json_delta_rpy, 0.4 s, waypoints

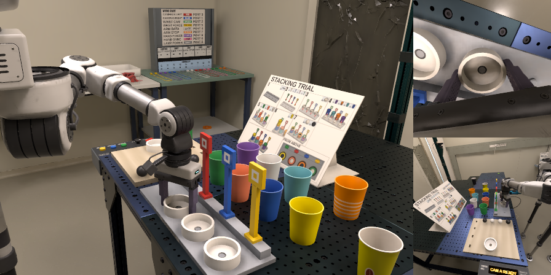R 526 13 31, 0 0 -100, -50 87 0, 75. Base. Camera 214 -676 492, 47 81 -35, 87 -49 1

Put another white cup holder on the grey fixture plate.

{"arm": {"position": {"x": 0.1, "y": 0.1, "z": 0.0}, "rotation": {"roll": -0.1, "pitch": 0.1, "yaw": 0.0}, "grip": 0.80}, "base": {"forward": -0.1, "left": 0.2, "turn_left": 0.0}}
